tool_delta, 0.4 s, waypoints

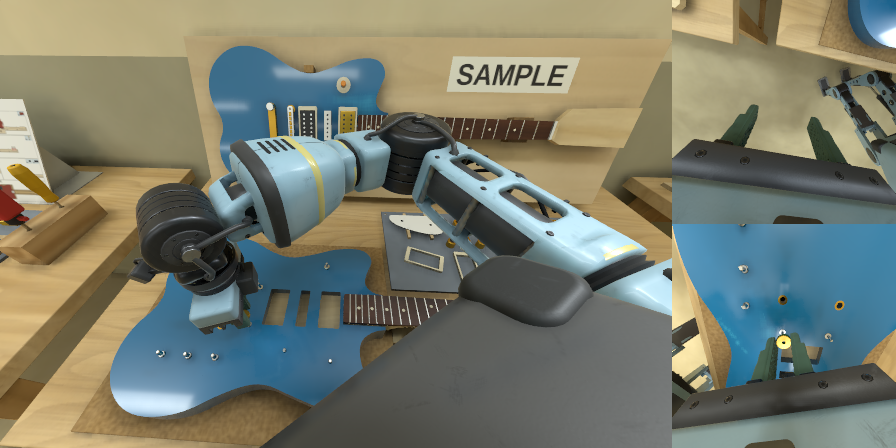R -157 372 160, 0 100 0, -26 0 96, 19. L -464 272 -92, 0 100 -1, 100 0 -8, 70. Base. Head -32 45. Camera 1303, 0 71 71, 100 0 0

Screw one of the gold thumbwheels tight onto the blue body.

R500499506500500500491 L500500500500500500499 B500500500 E501500
